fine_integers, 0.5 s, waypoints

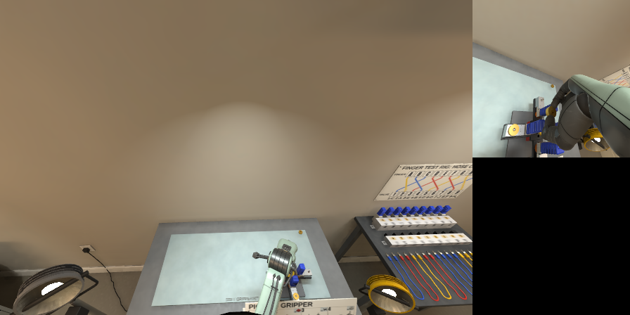R 486 -187 210, -6 -12 -99, 91 -42 0, 8, tips 22 36 129, 24 73 130, 8 54 76, -14 51 67. Base. Camera 117 6 1071, 80 5 -60, 7 -100 0
48607,-18676,21021,25812,16555,-1732,830,2239,3612,12869,2403,7333,13046,777,5371,7611,-1351,5147,6728,0,0,0

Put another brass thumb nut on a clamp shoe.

48096,-32875,17855,25134,17369,-1757,0,2266,4168,12627,2501,6743,12734,777,5373,7602,-1346,5064,6784,9,-3,1
